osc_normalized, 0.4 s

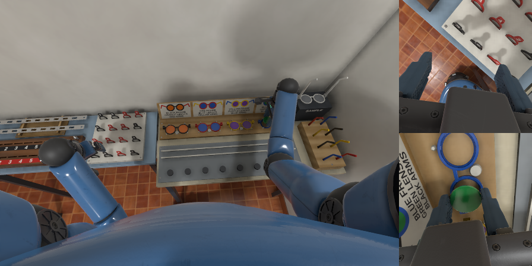R 553 -374 46, 0 0 -100, -100 -1 0, 45. L 369 399 155, 32 20 -93, 53 -85 0, 94. Base. Camera 95 -4 801, 47 -3 -88, -6 -100 0

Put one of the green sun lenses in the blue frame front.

[-0.004, 0.004, -0.063, 0.000, 0.000, 0.000, 0.15, 0.000, 0.000, 0.000, 0.000, 0.000, 0.000, -1.00, 0.000, 0.000, 0.000]
